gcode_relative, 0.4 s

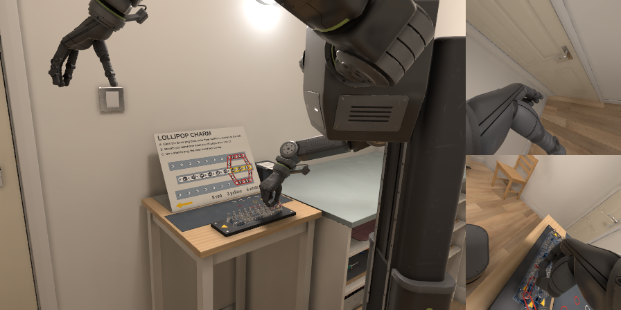R 182 -353 42, 0 0 -100, 77 64 0, 0, tips 15 35 92, 16 44 93, 6 38 53, -8 36 47, -18 35 43. L 569 71 461, 0 0 -100, -100 0 0, 81, tips 13 10 103, 18 -89 104, 3 -89 105, -11 -90 102, -24 -88 86. Base. Camera 238 682 466, 7 -97 -23, -100 -8 1

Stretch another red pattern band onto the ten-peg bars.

T1 G91 G1 X-13.3 Y-2.0 Z0.4
